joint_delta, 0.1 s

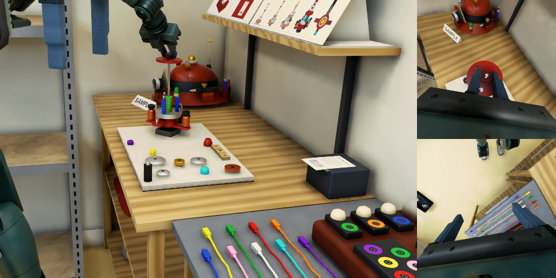R joints 116 46 -93 114 -67 97 -111, 381 -169 1176, 0 0 -100, 0 100 0, 110. L joints 40 117 -71 109 49 -57 -76, 248 712 1042, 10 70 -71, 99 -15 -1, 23. Torso joints 468. Base. Camera 659 -739 1273, -18 93 -32, 98 20 4

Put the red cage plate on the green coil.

L483449449477429523576491 B500500500
